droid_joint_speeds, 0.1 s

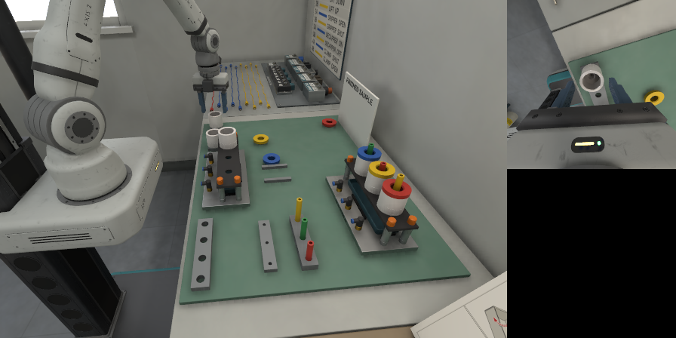R joints -54 26 118 0 37 -25, 329 369 905, 0 0 -100, 98 -19 0, 65. Torso joints 488. Base. Camera 416 -538 1302, 4 80 -59, 100 -7 -3

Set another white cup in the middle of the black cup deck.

[0.00, 0.14, 0.03, 0.00, -0.17, 0.00, 0.41, 0.000, 0.000, 0.000, 0.00]
